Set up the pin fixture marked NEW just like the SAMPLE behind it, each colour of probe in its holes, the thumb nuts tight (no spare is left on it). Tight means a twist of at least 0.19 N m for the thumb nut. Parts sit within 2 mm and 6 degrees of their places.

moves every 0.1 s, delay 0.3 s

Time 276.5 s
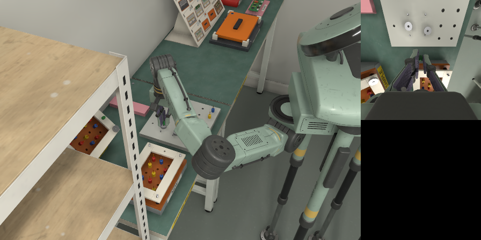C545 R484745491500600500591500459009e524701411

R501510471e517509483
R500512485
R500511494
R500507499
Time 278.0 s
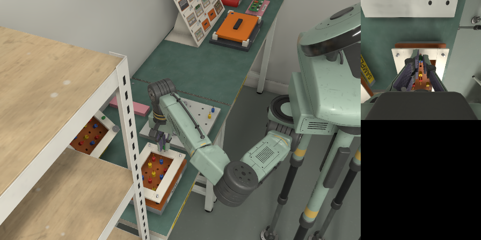C545 R485751472500600499591500459009e534707399

R500504500
R500505500
R500505500
R500504500
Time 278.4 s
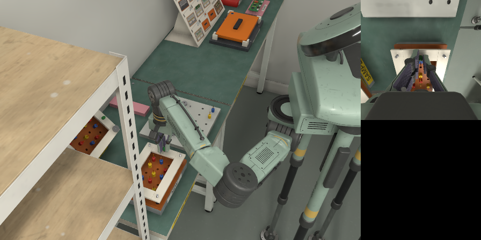C545 R485753472500600499591500459009e534708399

hold
hold
R500500500500500500512
hold
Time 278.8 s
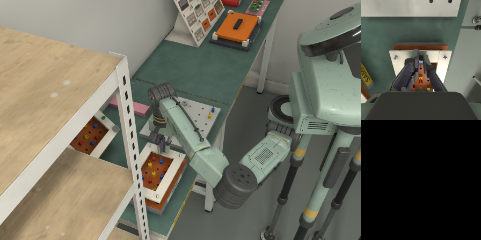C545 R485754472500600499591500459009e534709399

hold
hold
R500499500
R500494500
R500487501500499500500
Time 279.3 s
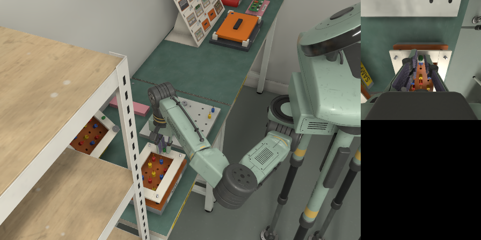C545 R485754472500600499591500459021e534709399

R502479506500496500500e499485506
R503476511500491500511e498480509
R504482513500479500500e499479509
R504491514500467500500e501478509
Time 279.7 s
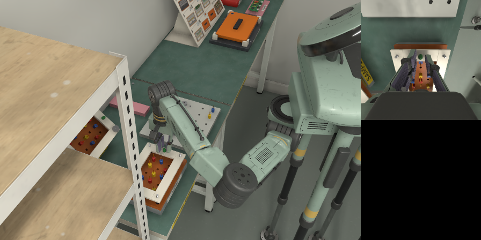C545 R485751472500600499592500460021e534706400

R504498516500461500500e501478510
R505500519500460500500e495488510
R506500522500459500500e491494510
R506500522500460500500e488500510
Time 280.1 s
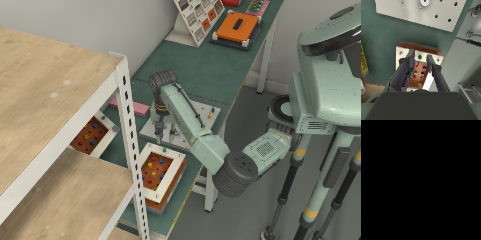C545 R486744478500600499600500493032e534697404

R506500522500459500500e488499511
R506500521500459500500e488500511
R506500522500459500500e488500511
R507500522501459501500e486505512
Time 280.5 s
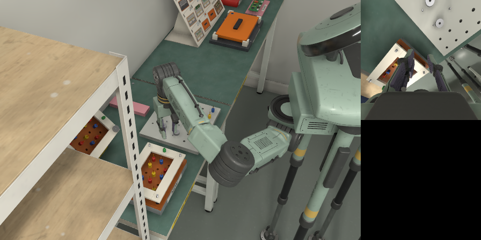C545 R489744487500600499587500550032e529696409

R506500521500459501500e488500512
R506501520500458500500e487502512
R505502518500459500500e490499511
R504505515501461500500e490506509
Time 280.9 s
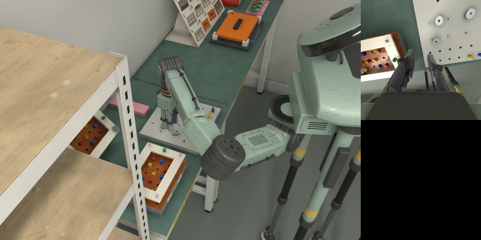C545 R492744496500600499545501589032e524696414

R504508514500468500500e491505508
R504512513500475500500
R503521512500485500500
R502529508501495500500
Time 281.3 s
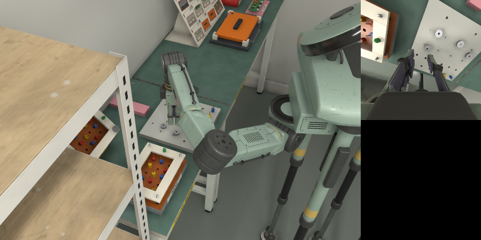C545 R494746503500600499490501599032e520697418

R501533504
R500530501
R500522500e499506497
R500514500e500502498
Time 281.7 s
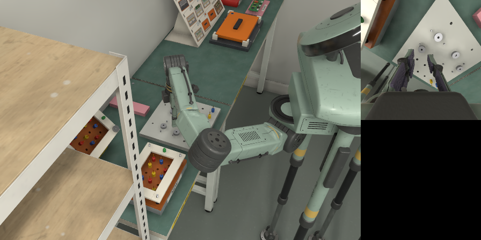C545 R495755507500600500472501596032e517700420

Re500501499
hold
R500500500
hold
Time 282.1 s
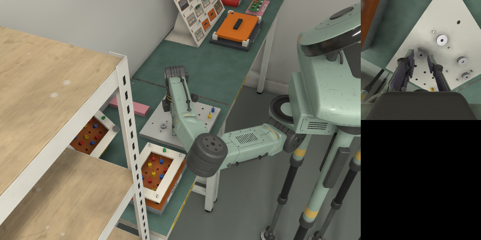C545 R495764507500600500472500596032e516702419

hold
R500505500
R500510501
R499512501
R499510500
R500506500
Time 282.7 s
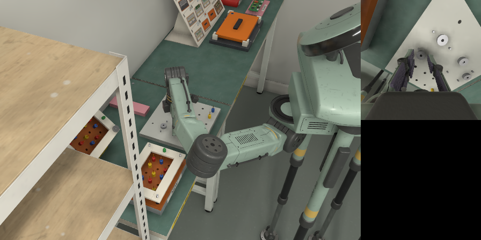C545 R495765507500600500472500596032e516704419

hold
hold
R500500500500500501468
hold
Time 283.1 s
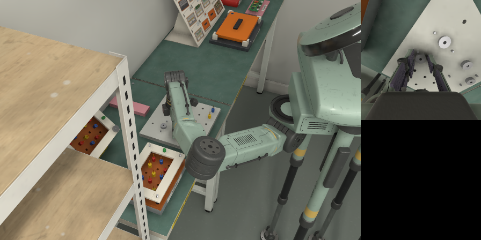C545 R495769507500600500472500596032e515705420

hold
hold
hold
hold
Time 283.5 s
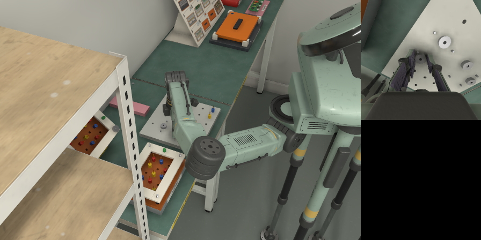C545 R495769507499600500472500596023e515705419

hold
hold
hold
hold
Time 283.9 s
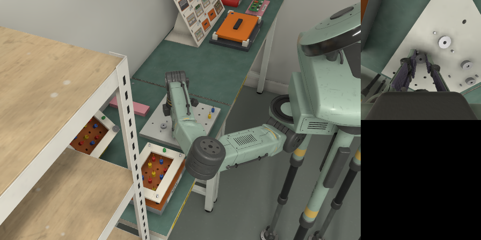C545 R495769507500600500472500596022e515705419

R500493500
R500484500
R500471500
R500462499e507482501
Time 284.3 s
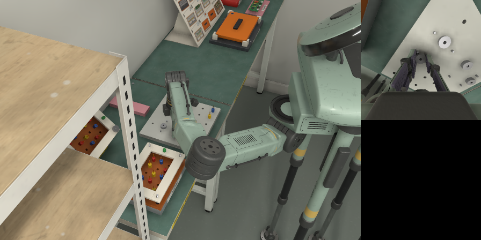C545 R495769507500600500472500596022e516704419

R497458494e509482499
R493459488500498499500e511484496
R488471480500487499500e513489491
R483483473500474500500e510503486
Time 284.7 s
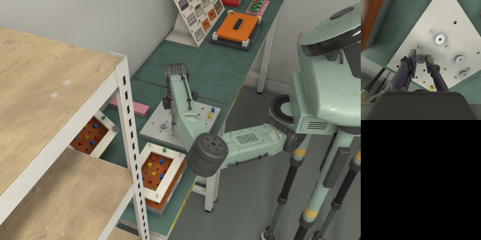C545 R495756507499600500472500596022e518698419

R478493464500467500500e512509480
R474499455500464500500e518504478
R472500451499463500500e522497479
R472500452499464500500e521495483
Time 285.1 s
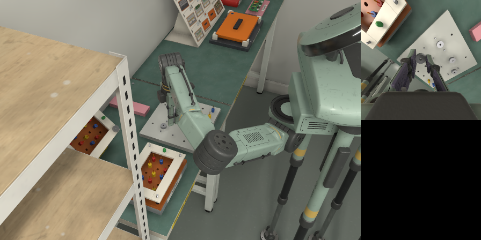C545 R489745498500600501450499587022e523698414

R472500452499464500500e519494487
R472500452500464500500e517495489
R471500451500463501500
R471500452499463501500
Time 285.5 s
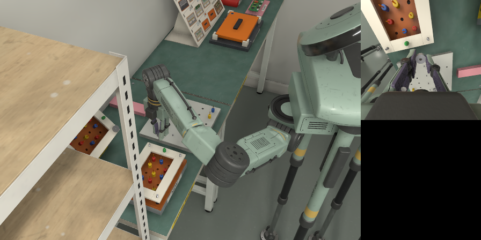C545 R477745478501600500413500550022e532697406

R472500452499463500500
R472500452499463500500e505496499
R473500454500465501500e503496500
R475501457499468501500e500497501
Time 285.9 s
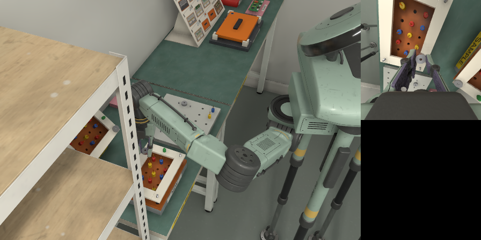C545 R465745458500600500400500499022e536696403

R481505468499476501500e498500501
R488510480499484500500
R495512492
R498511498500498500500
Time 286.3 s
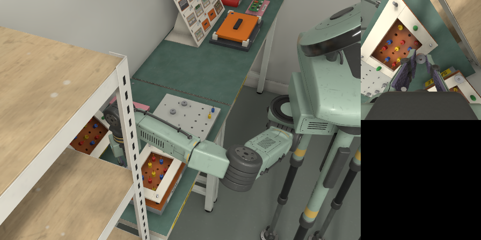C545 R455745440500600500412501452022e536695403

R500506501
R500502501
hold
hold
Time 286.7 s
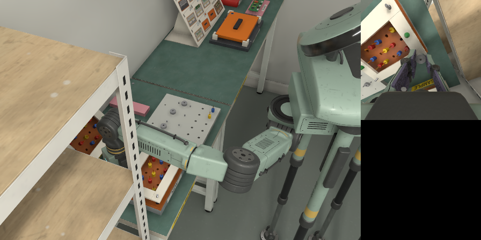C545 R452750436500600500418500443022e536697403

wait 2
R500501500
R500503500
R500504500
R500505500
R500505500
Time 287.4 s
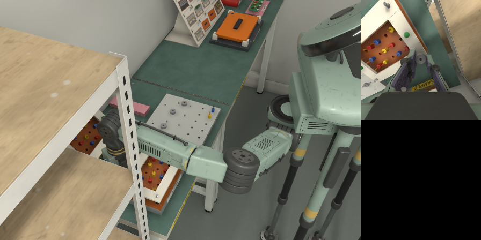C545 R452750436500600500417500444022e536697402

R500506500
R500506500
R500504500
hold
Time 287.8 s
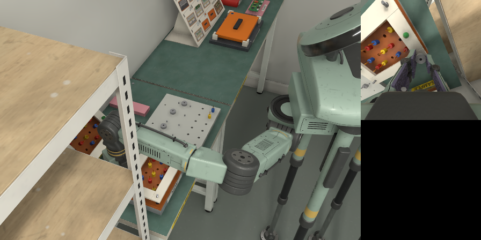C545 R452752436500600500417500444022e535698402

hold
R500501500500522501500
R499501500500544501500e499508497
R499501500500553500500
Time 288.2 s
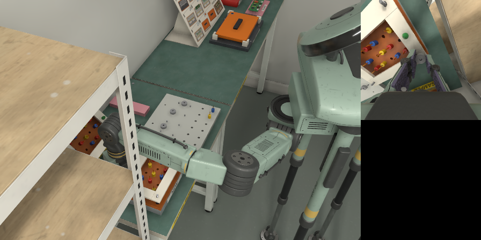C545 R452753436500600500417500444022e535699402

R499501501500555500500e499510497
R500501501500554500500
R500501501500555500500e498511497
R500501501500555500500
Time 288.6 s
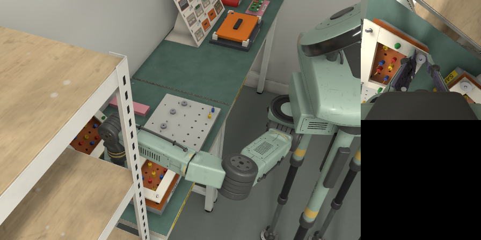C545 R452753436500600500400500508022e535703401

R500501501500555500500e499509498
R500501501501555500500
R500501500500554500500e500508498
R500501500500554500500
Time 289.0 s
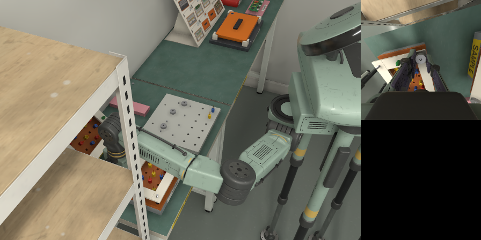C545 R452753436500600500436500576022e533707400

R500501500501554500500e498507499
R500501500500555500500
R500501500500553500500
R500501500501553500500e500504499
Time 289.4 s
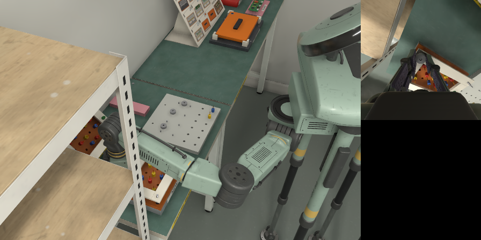C545 R452753437500600500508500600022e533710400

R500501500500554500500e503492500
R500501500500554500500e502494500
R500501500500554500500
R500501500500554500500e499507499
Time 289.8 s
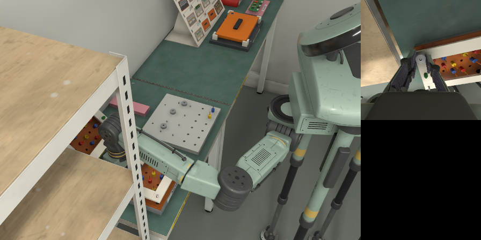C545 R452753437500600500576500565022e532711399

R500501500500555500500e500501500
R500501500500555500500e503493500
R500501500500554500500e502496500
R500501500500554500500
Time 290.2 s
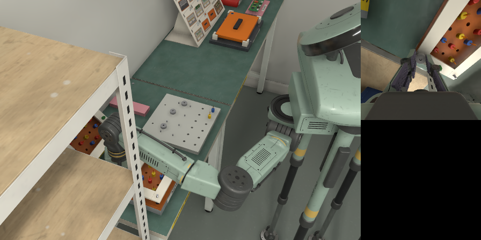C545 R453753437500600500600500493022e532712399

R500501500500555500500e499507499
R500501500500554500500
R500501500500555500500e502495500
R499501500500555500500e503493500
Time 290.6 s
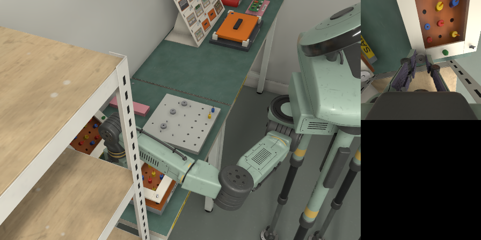C545 R453753437500600500566500425022e532712399

R499501500500552500510
R499501500500534500500e499503500
R500501500500513500500
R501499500500482500500
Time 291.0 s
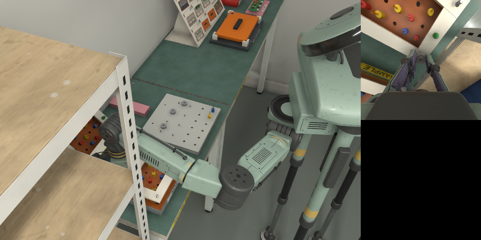C545 R453753436500600500496500400023e533711399

R500499500500458500500e502495500
R500500500500446500500e502491501
R500500500500445500500
R500500500500443500500e503491501
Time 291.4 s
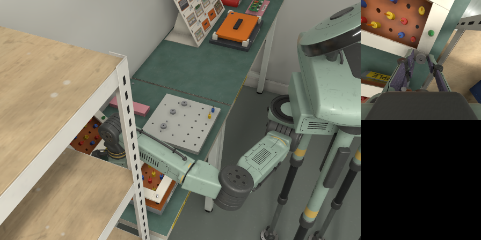C545 R453754436500600500512500401032e533711399

R500500500500444500500
R500500500500444500500e503488502
R500500500500444500500
R500499500500443500500e504488502
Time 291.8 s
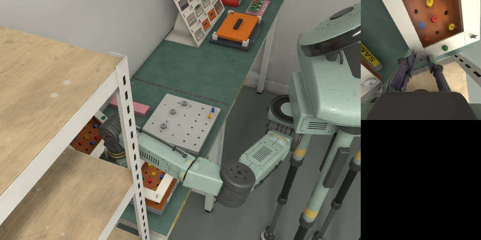C545 R453754436500600500580500440032e534707400

R500499500500443500500
R500499500500443500500e503488503
R500500501500444500500
R500500500500445500500
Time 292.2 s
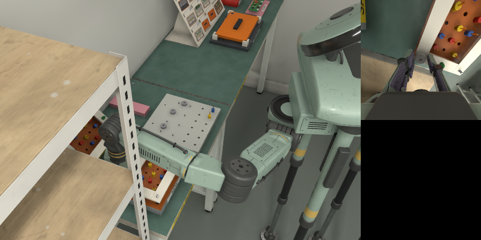C545 R453753436500600500599500516032e535703401

R500500500500445500500e500500500
R500500500500444500500
R500500500501444500500
R500500500500443500500e500502499
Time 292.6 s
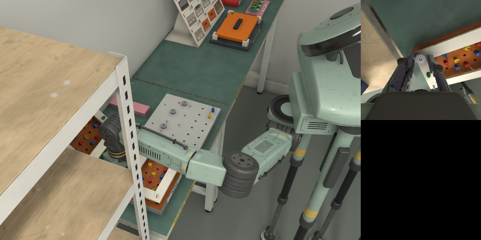C545 R453753437500600500557500582032e535700401

R500500500500444500500
R499500501500445500500
R499500500500444500500e500501500
R500499500500444500500
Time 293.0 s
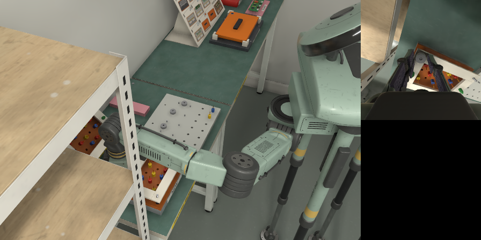C545 R453753437500600500479500598032e535700401

R500500499500443500500e500502499
R500500499500443500500
R500500500500444500500
R500500500500443500500e500501500
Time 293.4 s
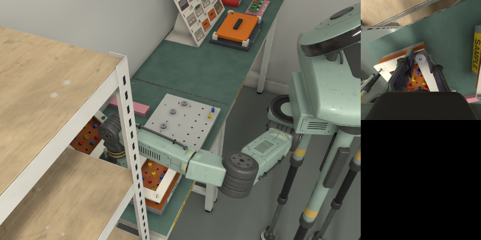C545 R452753437500600500415500553032e535700401

R500500500500444500500
R500500499500444500500
R500499500500446500483
R500500500500464500500
